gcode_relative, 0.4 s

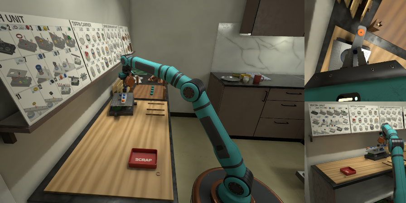R 813 -576 160, 15 -20 -97, -81 -59 0, 14. Camera 574 646 579, 1 -91 -42, -100 -2 2

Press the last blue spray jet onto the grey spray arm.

G91 G1 X-1.0 Y0.2 Z-3.7 A0.0 B0.0 C0.0 S6.8
